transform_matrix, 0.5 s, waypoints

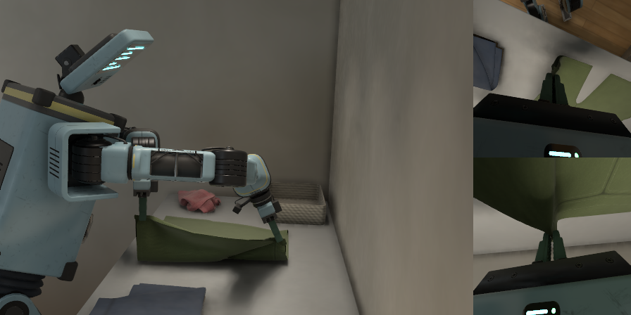R 639 -265 91, 33 -27 -90, 55 83 -5, 6. L 278 -53 160, -3 -4 -100, 52 85 -4, 3. Base. Camera -468 -1568 682, 57 80 -20, 81 -58 3
right matrix: -0.768 0.549 0.330 0.639 0.481 0.835 -0.268 -0.265 -0.423 -0.048 -0.905 0.091; gripper: 0.006
left matrix: -0.853 0.521 -0.025 0.278 0.521 0.853 -0.037 -0.053 0.002 -0.045 -0.999 0.160; gripper: 0.003
base: 0.000 0.000 0.000

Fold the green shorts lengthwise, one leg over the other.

right matrix: -0.768 0.549 0.330 0.639 0.480 0.835 -0.270 -0.264 -0.423 -0.049 -0.905 0.090
left matrix: -0.854 0.520 -0.026 0.279 0.521 0.853 -0.038 -0.052 0.002 -0.046 -0.999 0.159; gripper: 0.006
base: 0.019 0.035 -0.027
